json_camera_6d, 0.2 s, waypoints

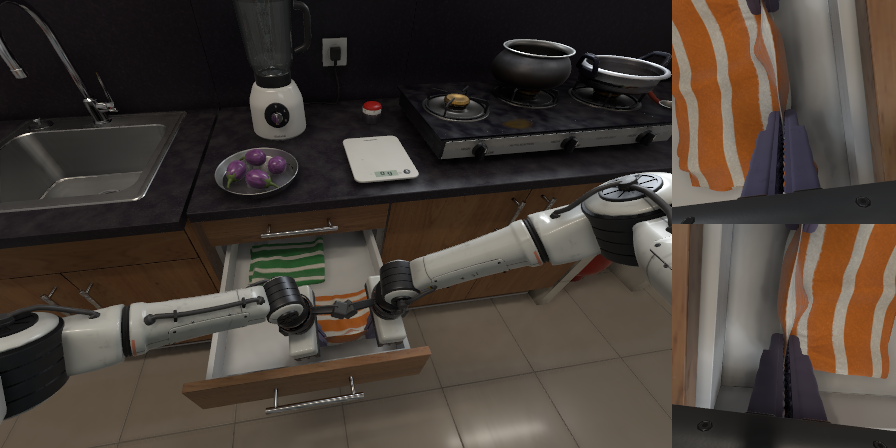R 83 258 681, -9 62 78, -14 -79 60, 3. L -35 272 668, 20 57 79, 14 78 -60, 3. Base. Head -10 45. Camera 1266, 0 -71 -71
{"right": {"position": [0.083, 0.258, 0.681], "rotation": [-0.985, 0.057, -0.160, -0.144, -0.785, 0.602], "gripper": 0.003}, "left": {"position": [-0.035, 0.272, 0.668], "rotation": [0.969, -0.233, -0.081, 0.138, 0.785, -0.604], "gripper": 0.003}, "base": [0.000, 0.000, 0.000], "head": [-0.173, 0.785]}

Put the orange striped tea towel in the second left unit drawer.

{"right": {"position": [0.090, 0.264, 0.676], "rotation": [-0.986, 0.060, -0.156, -0.145, -0.771, 0.621], "gripper": 0.000}, "left": {"position": [-0.028, 0.278, 0.664], "rotation": [0.969, -0.236, -0.076, 0.139, 0.771, -0.622], "gripper": 0.002}, "base": [0.000, 0.000, 0.000], "head": [-0.172, 0.786]}
